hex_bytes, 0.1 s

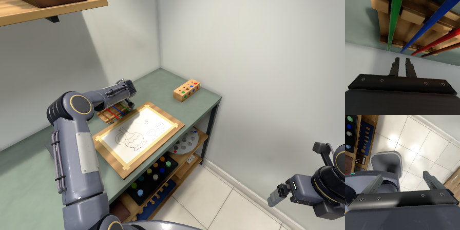R 320 462 127, 0 100 0, 98 0 -20, 110. L -363 575 695, -70 60 39, -45 6 -89, 16. Base. Camera 627, 0 71 71, 100 0 0

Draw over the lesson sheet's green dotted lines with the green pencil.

8008008008008008000008028177DC7108A276ADAB800800800
